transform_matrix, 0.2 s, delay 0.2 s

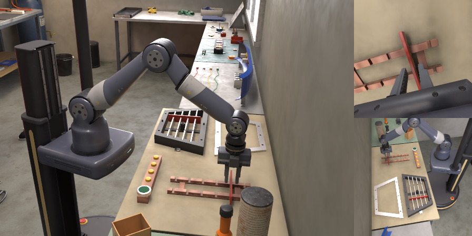R 618 63 841, 0 -1 -100, 96 29 0, 26. Camera 864 -977 1579, -37 82 -43, 91 42 2
matrix: -0.289 0.957 -0.001 0.618 0.957 0.289 -0.008 0.063 -0.007 -0.003 -1.000 0.841; gripper: 0.026

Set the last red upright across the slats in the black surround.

matrix: -0.289 0.957 -0.001 0.617 0.957 0.289 -0.008 0.063 -0.007 -0.003 -1.000 0.828
